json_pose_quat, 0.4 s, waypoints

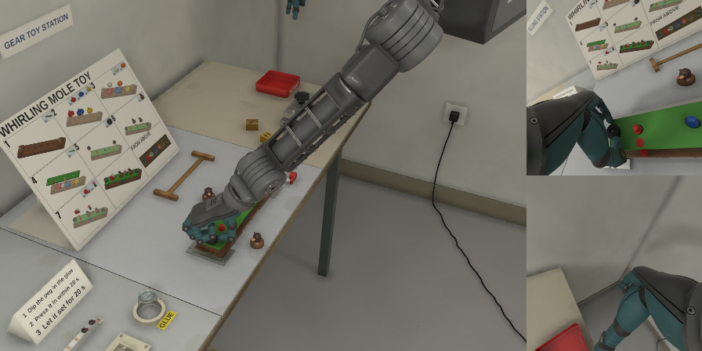R 560 25 200, -1 32 -95, 74 -64 -22, 72, tips 15 -12 123, 16 105 124, 6 44 75, -10 40 66. L 152 793 24, 1 1 -100, -77 -63 -1, 16, tips 18 -25 107, 17 -69 108, 7 -43 66, -10 -41 58. Base. Camera -514 1403 862, 52 -61 -59, -75 -66 1
{"right": {"position": [0.560, 0.025, 0.200], "rotation": [0.151, -0.903, -0.397, -0.060], "gripper": 0.072, "thumb": [0.015, -0.012, 0.123], "index": [0.016, 0.105, 0.124], "middle": [0.006, 0.044, 0.075], "ring": [-0.010, 0.040, 0.066]}, "left": {"position": [0.152, 0.793, 0.024], "rotation": [0.004, -0.904, 0.428, -0.002], "gripper": 0.016, "thumb": [0.018, -0.025, 0.107], "index": [0.017, -0.069, 0.108], "middle": [0.007, -0.043, 0.066], "ring": [-0.010, -0.041, 0.058]}, "base": [0.000, 0.000, 0.000]}

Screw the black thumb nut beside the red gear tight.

{"right": {"index": [0.016, 0.106, 0.124]}, "left": {"position": [0.152, 0.791, 0.023], "rotation": [0.004, -0.969, 0.245, -0.003], "gripper": 0.015, "thumb": [0.018, -0.027, 0.106], "index": [0.017, -0.067, 0.108], "middle": [0.007, -0.043, 0.073], "ring": [-0.010, -0.041, 0.066]}, "base": [0.000, 0.000, 0.001]}
